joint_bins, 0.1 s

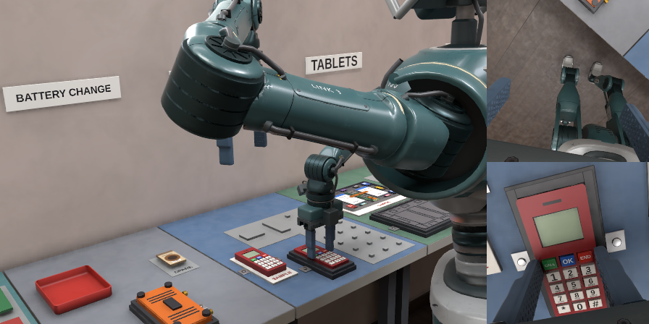R joints 71 53 -107 119 -117 69 -81, 337 -204 859, 0 0 -100, -44 -90 0, 52. L joints 117 55 -86 123 118 -103 72, 325 202 1211, 0 -1 -100, 0 -100 1, 110. Torso joints 478. Base. Camera -45 920 1401, 45 -86 -26, -89 -45 -4

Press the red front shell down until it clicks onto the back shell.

129 129 129 131 129 130 129 121 128 129 128 129 128 128 128 255 128 128 128 128
